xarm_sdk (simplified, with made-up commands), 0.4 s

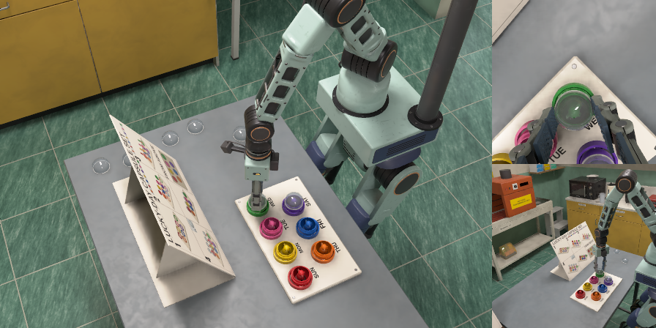R 364 67 866, 1 1 -100, -50 -87 -1, 46. Base. Camera 786 894 2160, -27 -57 -78, -90 43 0
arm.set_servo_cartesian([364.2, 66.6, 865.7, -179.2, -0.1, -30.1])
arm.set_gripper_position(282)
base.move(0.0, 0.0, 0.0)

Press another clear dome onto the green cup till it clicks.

arm.set_servo_cartesian([364.2, 66.6, 864.5, -180.2, 0.3, -30.1])
arm.set_gripper_position(370)
base.move(-0.1, 0.0, 0.0)
